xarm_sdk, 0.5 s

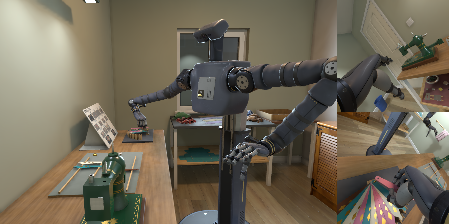R 176 -641 72, 0 -1 -100, -14 99 -1, 8, tips 18 30 107, 18 61 109, 6 44 70, -10 40 62, -21 40 56. L 337 379 152, 72 0 -70, -70 0 -72, 96, tips 15 12 123, 21 -106 124, 4 -106 125, -13 -107 122, -28 -104 102. Base. Camera 900 829 459, -54 -83 -16, -83 55 -1
right.set_servo_cartesian([175.6, -641.4, 71.8, -179.2, 0.0, -171.8])
right.set_gripper_position(67)
right.move_thumb(17.5, 29.8, 106.8)
right.move_index(17.9, 60.8, 108.6)
right.move_middle(6.1, 44.0, 70.1)
right.move_ring(-9.9, 40.2, 62.5)
right.move_little(-21.1, 39.5, 56.5)
left.set_servo_cartesian([337.1, 379.1, 152.5, -134.1, -0.3, -89.9])
left.set_gripper_position(850)
left.move_thumb(15.1, 12.0, 123.1)
left.move_index(21.1, -105.7, 124.2)
left.move_middle(4.0, -106.2, 125.3)
left.move_ring(-12.5, -106.9, 121.6)
left.move_little(-28.1, -104.4, 102.2)
base.move(0.0, 0.0, 0.0)

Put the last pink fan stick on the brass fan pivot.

right.set_servo_cartesian([175.5, -643.6, 67.5, -179.7, -2.9, -171.7])
right.set_gripper_position(47)
right.move_thumb(17.5, 30.0, 105.9)
right.move_index(18.2, 58.9, 107.6)
right.move_middle(6.0, 43.6, 70.5)
right.move_ring(-10.0, 40.3, 62.2)
right.move_little(-20.7, 39.7, 57.0)
left.set_servo_cartesian([337.3, 379.4, 152.3, -134.1, -0.3, -89.9])
base.move(0.1, -0.1, 0.0)
